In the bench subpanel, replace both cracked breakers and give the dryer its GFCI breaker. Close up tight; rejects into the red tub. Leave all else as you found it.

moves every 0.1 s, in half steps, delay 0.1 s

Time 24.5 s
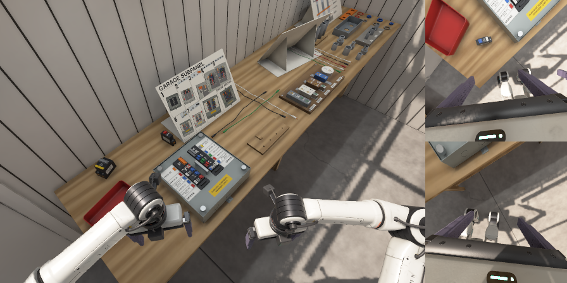C553 R542698303500600500599500517128e616641299 L463679302500600500599500517128e413624247

hold
R500496500 L500496500
R500484500e500484500 L500484500e500484500
R500470500e500468500 L500470500e500468500
R500458500e500460500 L500458500e500458500
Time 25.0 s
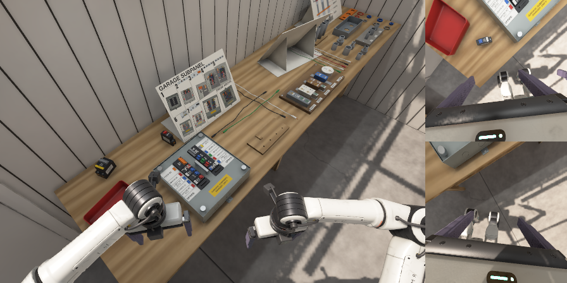C553 R542695303500600500599500517128e616640298 L463676302500600500599500517128e413622247

R500450500e500456500 L500450500e502456500
R500448500e498454498 L500448500e502456500
R500458500e500458500 L500458500e500460500
R500460500e500460500 L500460500e500460500
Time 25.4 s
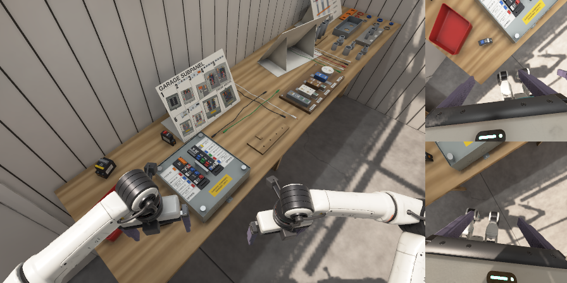C553 R542684303500600500599500517128e616630298 L463665302500600500599500517128e413613247

R500460500e500460500 L500460500e500460500
R500462500e500460500 L500462500e500460500
R500460500e500460500 L500460500e500460500
R500462500e500462500 L500462500e500460500
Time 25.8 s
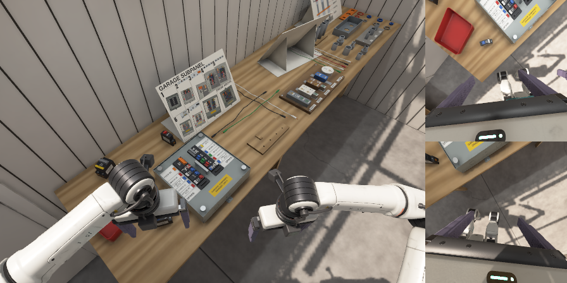C553 R542676303500600500599500517128e616621298 L463657302500600500599500517128e413604247

R500462500e500462500 L500462500e500460500
R500466500e500462500 L500466500e498462500
R500478500e502470502 L500478500e498468502
hold
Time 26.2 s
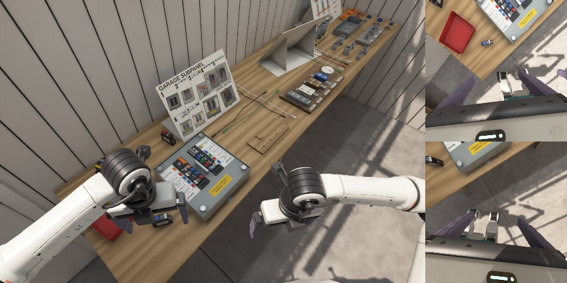C553 R542668303500600500599500517128e616613298 L463649302500600500599500517128e413595247

L500500500
hold
hold
hold
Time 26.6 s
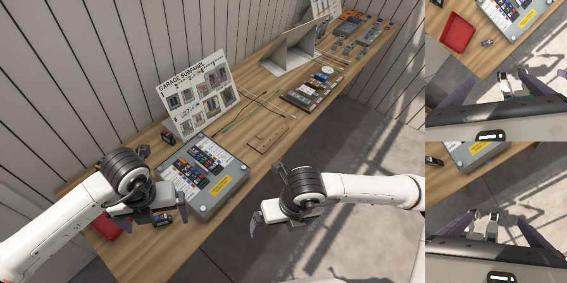C553 R542668303500600500599500517128e616611299 L463649302500600500599500517128e412593247

B500500498
B500500490
B500500476
B500500462
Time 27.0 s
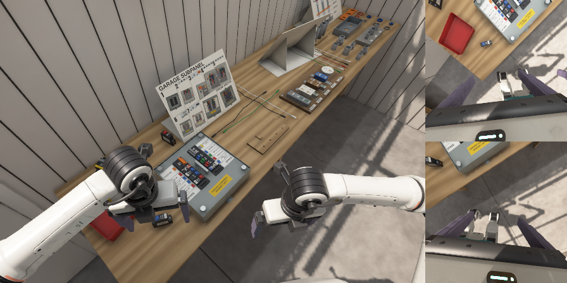C553 R543667303500600500599500516128e617611298 L464649302500600500599500516128e413593248

B500500449
R502500500 L502500502 B500500439
B500500432
L502500500 B500500429
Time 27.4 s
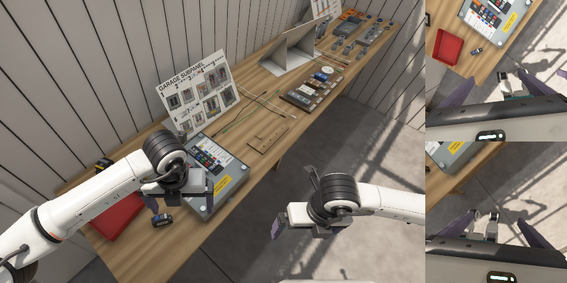C553 R559667299500600500600500498128e629611283 L481649312500600500600500498128e420593265

B500500429
B500500433
B500500439
B500500448
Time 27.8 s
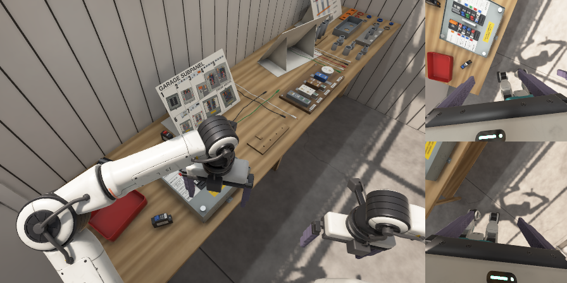C553 R577668290500600500597500477128e642611260 L503649319500600500597500477128e434593287

B500500460
B500500475
B500500489
R498498501 L496500499
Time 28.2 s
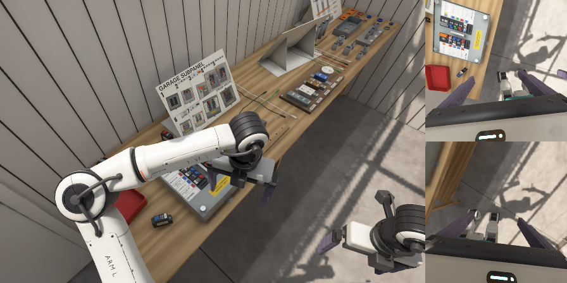C553 R585668284500600500594500467128e647611244 L515649321500600500594500467128e444593298

hold
hold
hold
hold
B504500500
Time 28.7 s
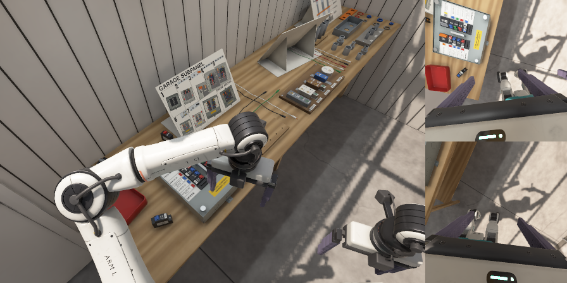C553 R585667284500600500594500467128e647611244 L514649321500600500594500467128e444593298

B512500500
B523500500
B532500500
B540500500
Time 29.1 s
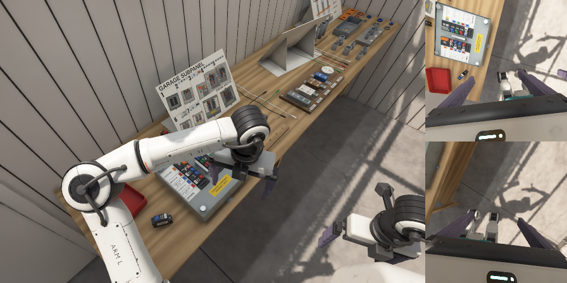C553 R587667291500600500594500467128e649611249 L517648327500600500594500467128e445593303

B547500500
B554500500
B560500499
B564500499
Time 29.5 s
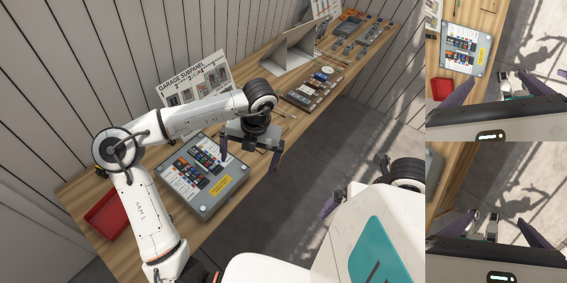C553 R593667308500600500594500467128e656611268 L523648345500600500594500467128e452593322

B566500500
B567500500
B567500500
B566500500
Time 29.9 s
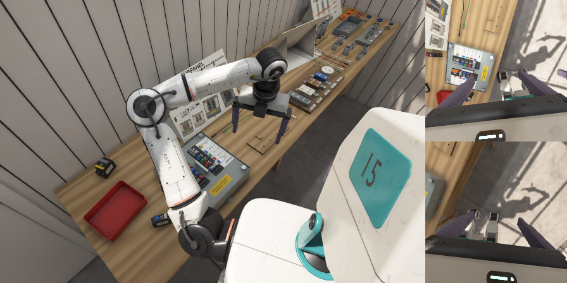C553 R603667335500600500594500467128e665611295 L532649372500600500594500467128e462593349

B563500500
B559500500
B554500500
B548500500
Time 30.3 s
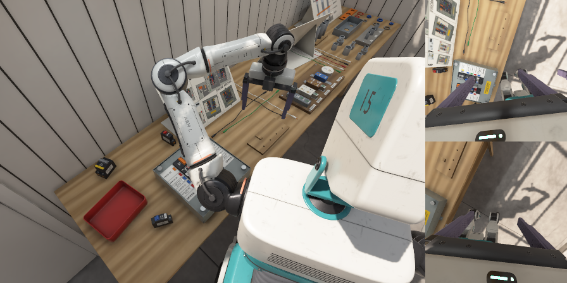C553 R613667365500600500594500467128e674611322 L543649402500600500594500467128e471593376

B540500499
B531500499
B522500500
B513500500
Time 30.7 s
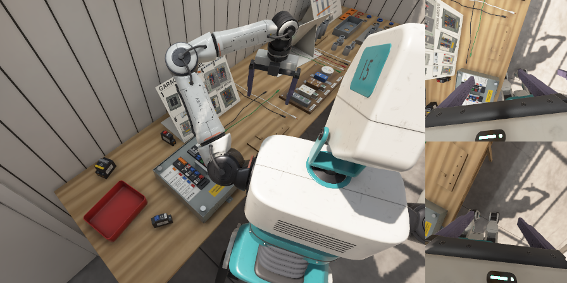C553 R618667379500600500594500467128e680611339 L548649416500600500594500467128e477593393

hold
hold
B500500500
B501500503
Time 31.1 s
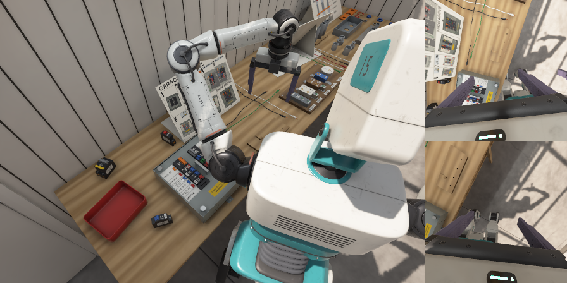C553 R619667382500600500594500467128e682611342 L549648419500600500594500467128e478593396

B501500509
B501500518
B500500527
R498500501 L498500501 B500500536
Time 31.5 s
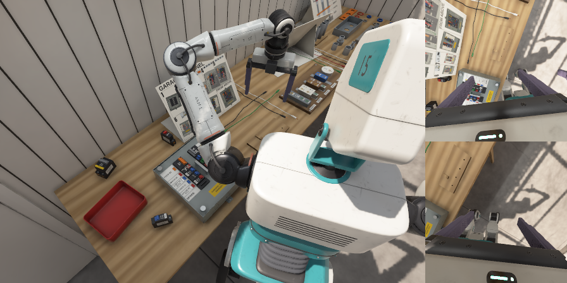C553 R616667385500600500596500470128e681611345 L545648419500600500596500470128e476593394

B500500543
B500500550
B500500556
L498500498 B500500563
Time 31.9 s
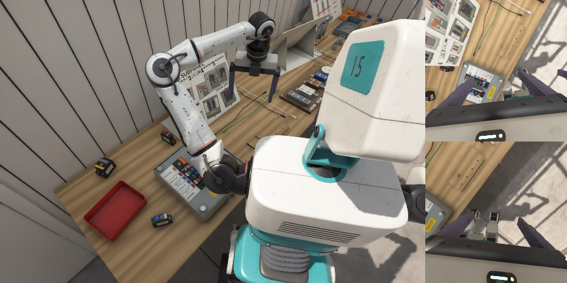C553 R605667392500600500599500484128e675611361 L530649416500600500599500484128e466593382

B500500568
R498500500 B500500572
B500500575
B500500578
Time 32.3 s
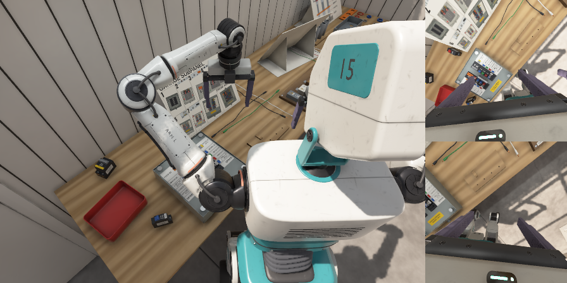C553 R587667399500600500600500505128e662611383 L508649406500600500600500505128e453594361

B500500581
B500500581
B500500581
B500500580
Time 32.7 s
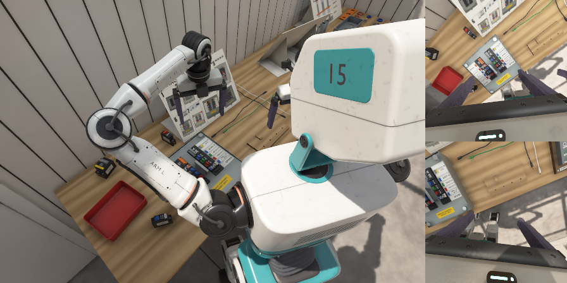C553 R564667403500600500595500530128e641611406 L486649390500600500596500530128e443594333

B500500578
B500500574
B500500570
B500500566
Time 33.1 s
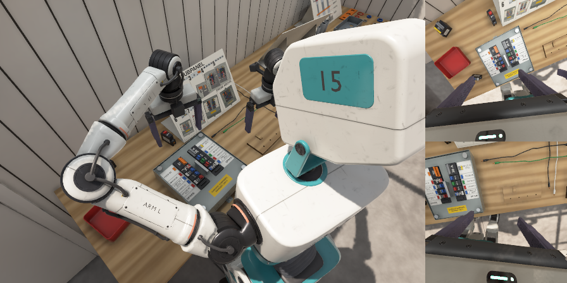C553 R542667401500600500586500551128e616611422 L469649371500600500586500551128e441594305

B500500561
B500500555
B500500548
L502500501 B500500540
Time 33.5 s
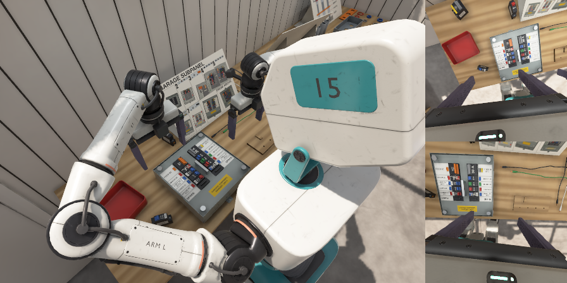C553 R526667396500600500575500566128e594611430 L459649353500600500575500566128e444594282

R501500501 B500500532
B500500524
B500500516
R501500501 L500500503
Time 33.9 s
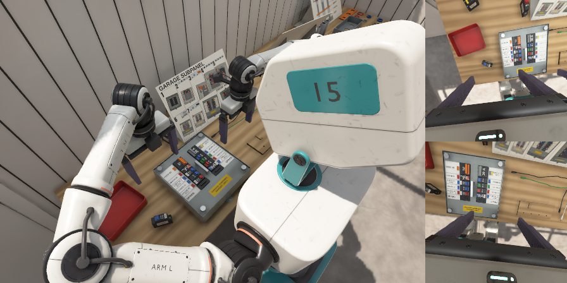C553 R518667393500600500569500572128e581611433 L456649344500600500569500572128e448593270

hold
hold
hold
hold
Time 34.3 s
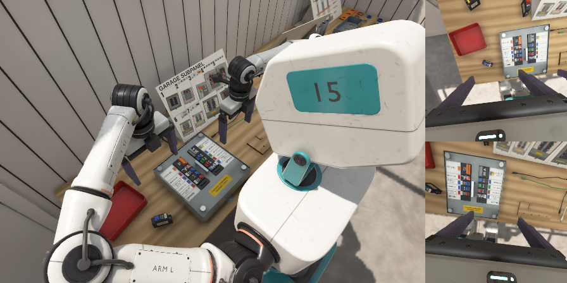C553 R518667393500600500569500573128e580611433 L456649344500600500569500573128e448593270

E506503
E527514
E557530
E583544
E592549
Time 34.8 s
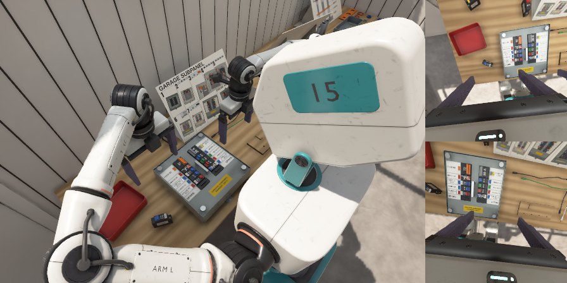C553 R518667393500600500569500573128e580611433 L456649344500600500569500573128e448593270

E580543
E551527
hold
hold
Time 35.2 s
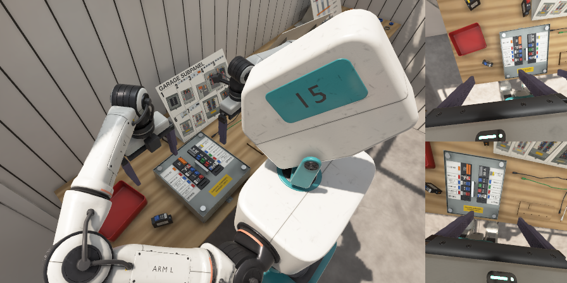C553 R518667393500600500569500573128e580611433 L456649344500600500569500573128e448593270

hold
hold
hold
hold
R502504499500544500460 L496510507500510500460
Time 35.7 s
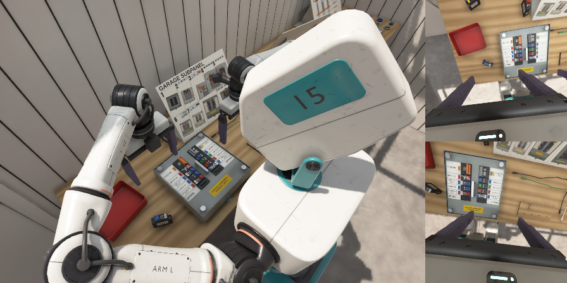C553 R518667393500600500569500573128e580611433 L456649344500600500569500573128e448593270

R503510497500588500460 L493524519500520500460
R505512495500604500460e510480493 L488542532500524500460
R505512495500604500460e512476492 L481558545500522500500
R507516494500604500460e512478492 L477572557500522500460
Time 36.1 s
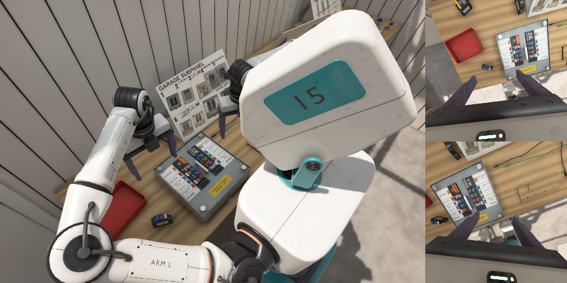C553 R519669392500600500596500528096e582609433 L454654348500600500577500564115e447596273

R508524492498604501460 L473582566500524500460
R510526491498604501460 L472588568502524501460
R512528490500604500465 L472588568502522501460e491538563
R511532487500604500500e508482492 L472588568502522501460e496538566
